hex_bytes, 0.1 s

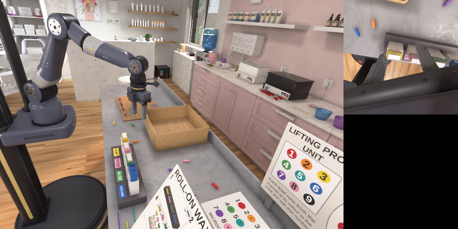R -124 401 734, 0 100 0, 74 0 -67, 57. Base. Camera 645, 3 47 88, 100 -7 0

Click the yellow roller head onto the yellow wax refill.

90271685C80080573E7AB800800800
